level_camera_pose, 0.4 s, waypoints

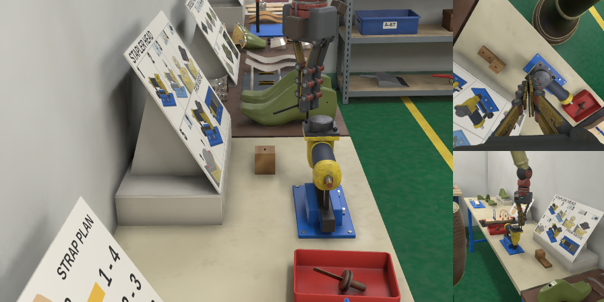R 140 359 1093, -2 100 0, 67 1 -74, 3. Base. Camera 1355, -1 39 92, 100 3 0
R535590523498600500567501426003 B500500500

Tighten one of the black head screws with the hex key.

R536590523499600500599501517000
